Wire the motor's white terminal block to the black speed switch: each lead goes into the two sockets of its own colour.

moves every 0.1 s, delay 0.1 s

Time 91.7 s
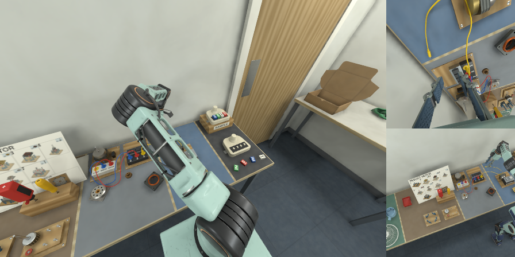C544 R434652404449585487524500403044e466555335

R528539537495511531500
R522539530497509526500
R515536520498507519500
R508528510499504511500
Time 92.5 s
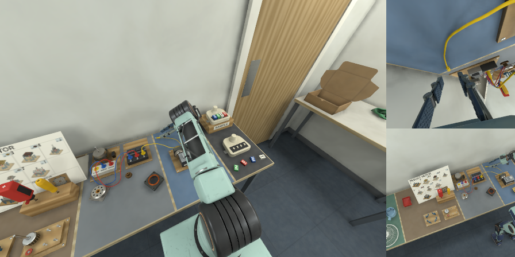C544 R444672418417555492509500400044e490580355

R500501500
R499501500500500500481
R496504500
R492507501
R488512502
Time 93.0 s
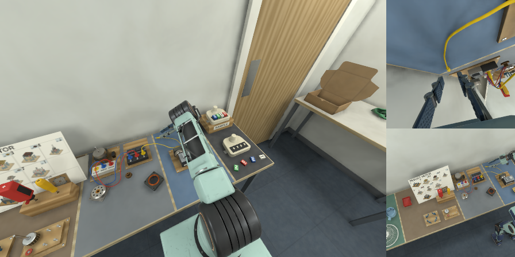C544 R443673419417556492509500400031e490582355

R486514502500499499500
R489515501
R493512500500500500500
R497509500
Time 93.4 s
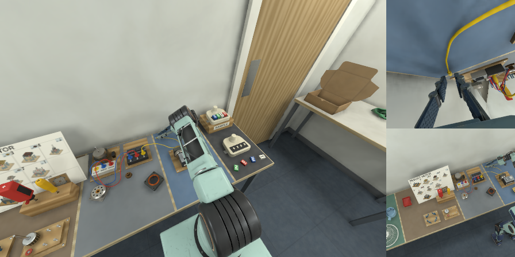C544 R438679419418556491510500401025e489588355

R499505500
R500503500
hold
hold
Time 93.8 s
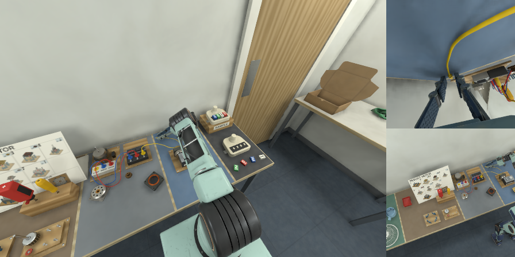C544 R437680419417556492510500401025e489589355

R500503500500500499475
hold
hold
R501502499499500500500
hold
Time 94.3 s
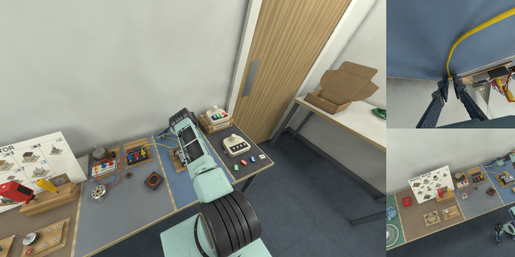C544 R437680419418556492510501401011e490589355

R501502499
hold
hold
R501497498
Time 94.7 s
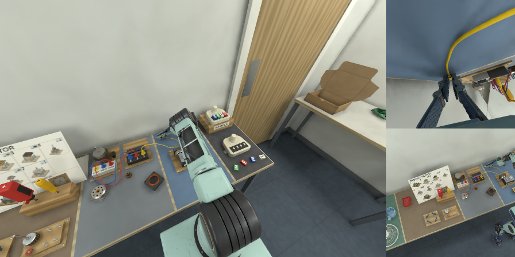C544 R437680419417556492510500401010e490589355

R501489497
R499475494500497496500
R497462489501492492500
R492450483503486487500
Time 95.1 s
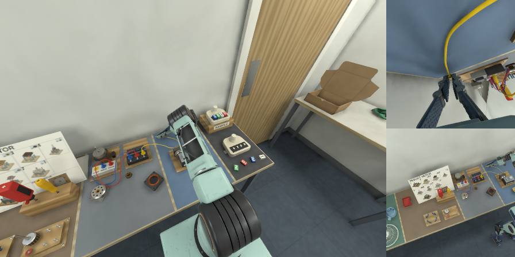C544 R437673417420559490513500401010e485579353

R489442478505482483500
R484440473506478480500
R479441470508476479500e462463465
R472449467510476478500
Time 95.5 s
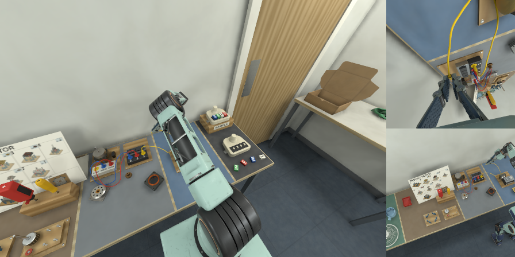C544 R432649407442578477539502408010e471559340

R464459464511476479500
R457470461513476481500
R452479459515476482500
R447486456517476484500
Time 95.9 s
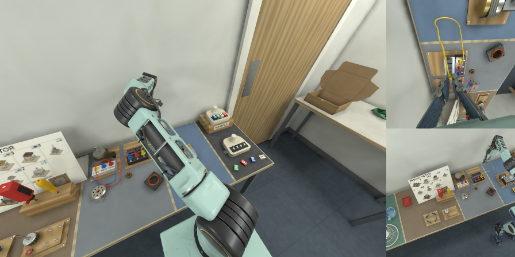C544 R416633391476595479569501428010e454551319

R446490457518477486500
R445491455519476487500
R446493454521477489500
R447499453522477491500
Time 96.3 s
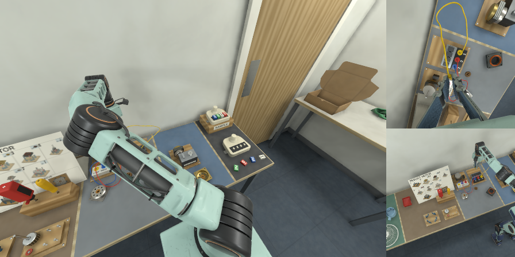C544 R393629372500600503590501457010e441551294

R450507454522476493500e481514431
R453517456522476495500
R457525459522478497500
R463531463520481498500
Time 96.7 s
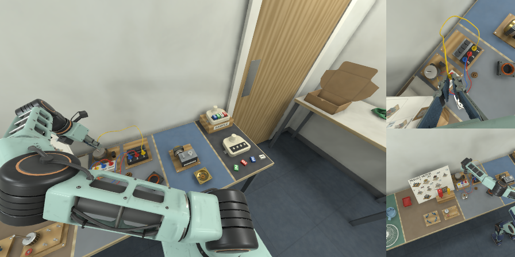C544 R372633352502593537600501491010e435559264

R471535470516484500500
R482538482510489500500
R491538491505494500500
R497538497
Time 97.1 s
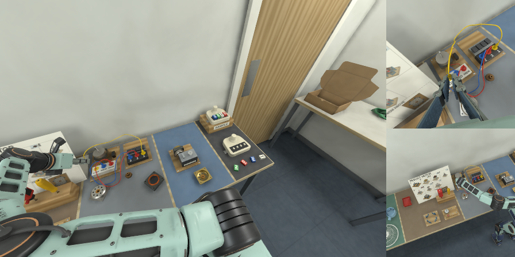C544 R361648341494583555599499512010e433571251

R499536499500499501500
R499528503
R498519507
R496510510
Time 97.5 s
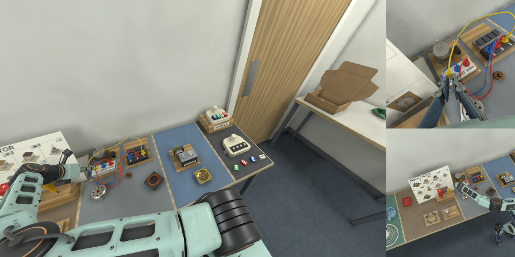C544 R360662341493583556599500513010e432578252

R495503511
R495500509
R497500507
hold
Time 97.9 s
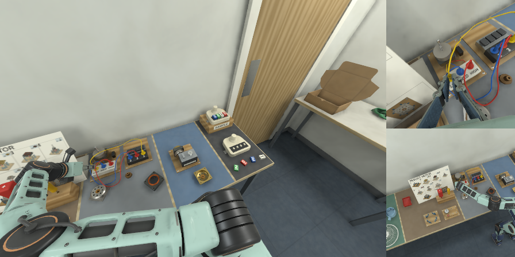C544 R358663345493583555599500513010e431580257

R500500501
hold
hold
hold
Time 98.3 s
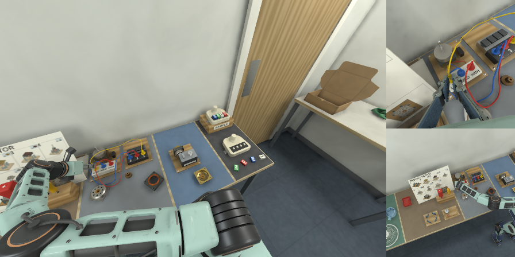C544 R358663345493583555599500513010e431580257

hold
hold
hold
hold
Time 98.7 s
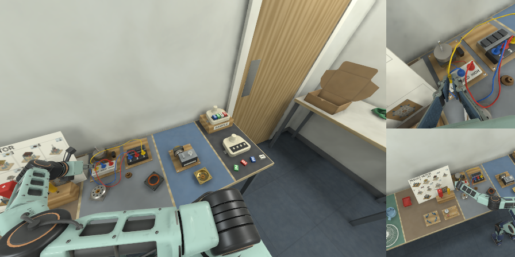C544 R358663345493583555599500513010e431580257

R499501500
R498503500500500499500
R498504500
R499503500
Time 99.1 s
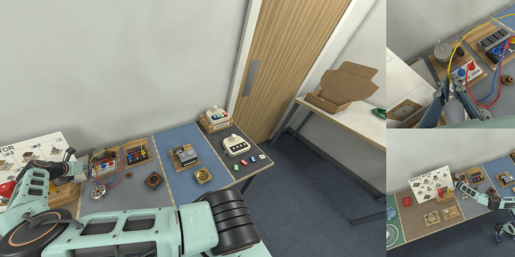C544 R357664345494583555599499513010e430581258

R500503499
R500505499
R500507500
R500507500
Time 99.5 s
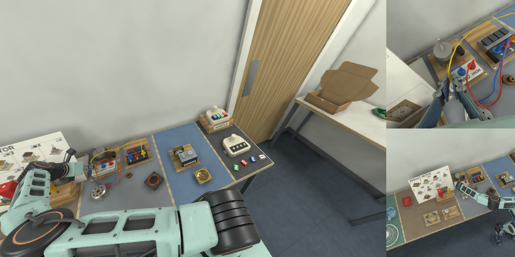C544 R357666345493583555599499513010e430582258

R500505500
hold
hold
hold
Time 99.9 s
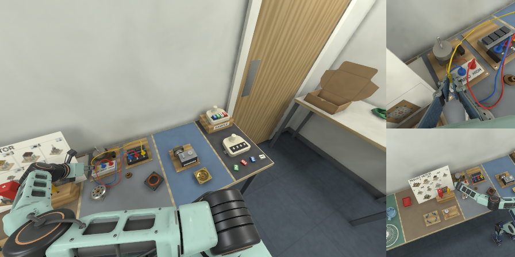C544 R357667345493583556599499513010e430583258

hold
R500506500
R500509500
R500511500
R500512500
R500514500
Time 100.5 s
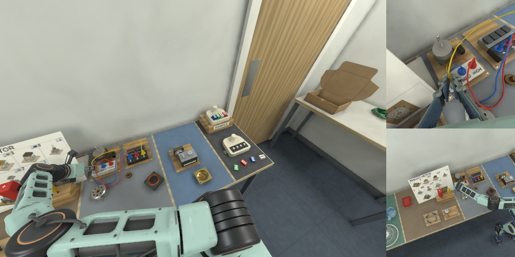C544 R357668346493582556599499513010e430584259

R500516500
R500516500
hold
hold
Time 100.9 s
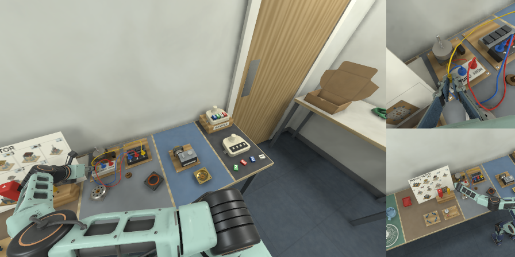C544 R356669346493582557599500513010e429585259

R500517500
R500518500
hold
hold
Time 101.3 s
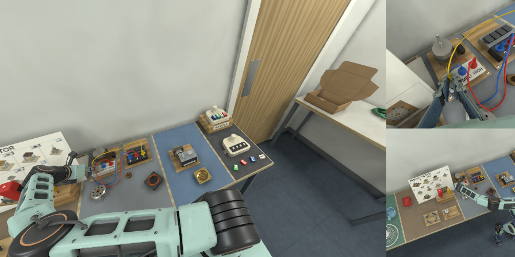C544 R356670346493582557599499513010e429586259

hold
R500510499
R500506499
R500502499
R500499500
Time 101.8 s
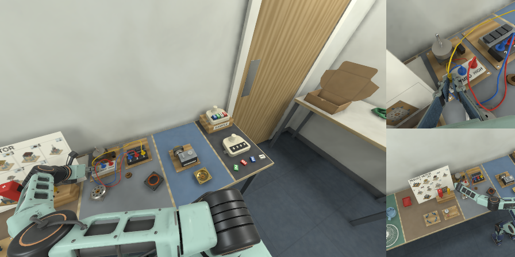C544 R357670345493582556599499513010e430585258

hold
R500498499
hold
hold
R500498499500500500513
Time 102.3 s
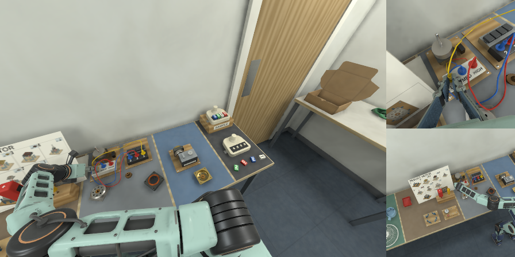C544 R357669345493583555599499513010e430584259

hold
hold
hold
hold
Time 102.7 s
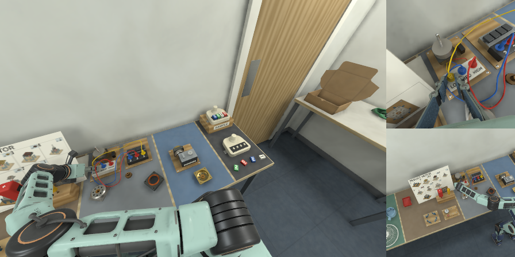C544 R357669345493583555599499513023e430584259

hold
R500495500
R501488498
R501476496
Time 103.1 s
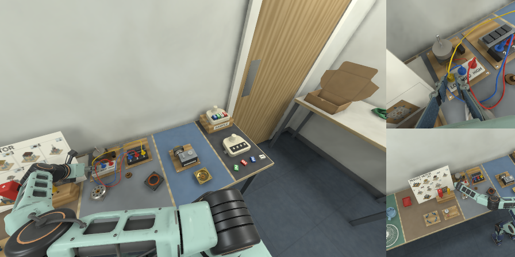C544 R357666345493583555599499513023e430582258

R501466495
R501456495
R503451495500500500521
R510446492
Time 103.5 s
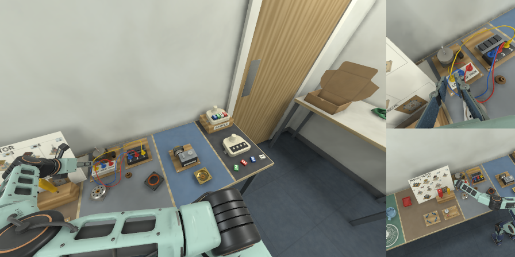C544 R358649343493583555599500514024e433571254

R517447489e513469476
R523454485e514476470
R524463484
R519476488
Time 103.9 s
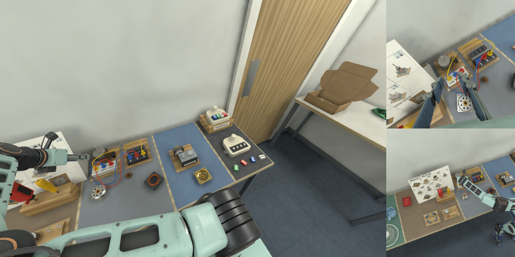C544 R367629337492583555599500514044e439558243

R511486493
R505495498
hold
R500500500
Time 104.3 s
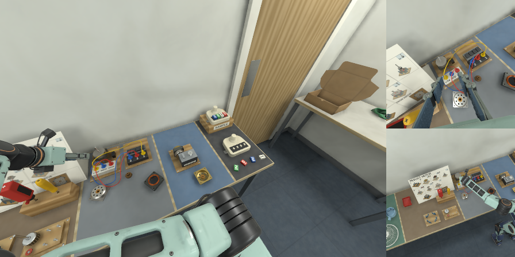C544 R370625335493583555599500513044e441555240

hold
hold
hold
hold
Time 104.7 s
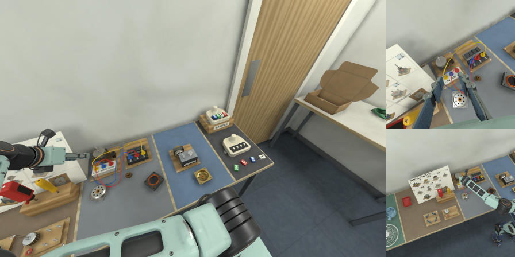C544 R370625335493583555599499513044e441555240

hold
hold
hold
hold
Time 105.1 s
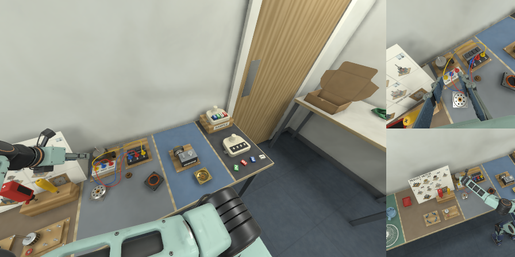C544 R370625335493583555599499513044e441555240

done
